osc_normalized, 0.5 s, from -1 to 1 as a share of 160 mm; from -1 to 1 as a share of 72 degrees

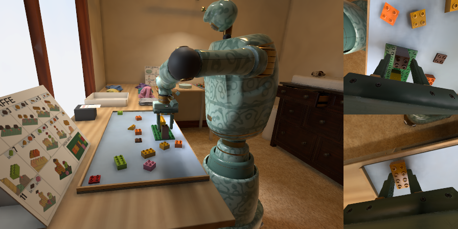R 345 -329 26, 0 0 -100, -1 100 0, 30. L 403 62 70, 0 0 -100, 100 4 0, 48. Base. Camera 526 848 377, -18 -94 -30, -98 18 3

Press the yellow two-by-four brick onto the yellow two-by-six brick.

[0.044, 0.177, 0.174, -0.008, -0.005, -0.129, 1.00, 0.082, 0.160, 0.189, 0.000, 0.000, 0.021, 0.12, 0.000, 0.000, 0.000]
